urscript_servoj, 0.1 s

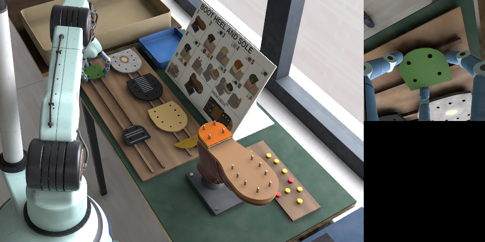R joints -63 57 62 -10 56 33, 266 588 825, 1 1 -100, 82 57 1, 74, tips 0 -45 146, 39 22 146, -39 23 146. Torso joints 249. Base. Camera -129 -738 1947, 35 60 -72, 86 -50 1
servoj([-1.1036, 1.0012, 1.0896, -0.1726, 0.9711, 0.5822])
rq_move(122)
set_thumb([0.000, -0.045, 0.146])
set_index([0.039, 0.022, 0.146])
set_middle([-0.039, 0.023, 0.146])
set_torso([0.249])
set_base([0.000, 0.000, 0.0000])

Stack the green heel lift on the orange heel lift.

rq_move(148)
set_thumb([0.000, -0.035, 0.145])
set_index([0.029, 0.016, 0.145])
set_middle([-0.028, 0.016, 0.145])
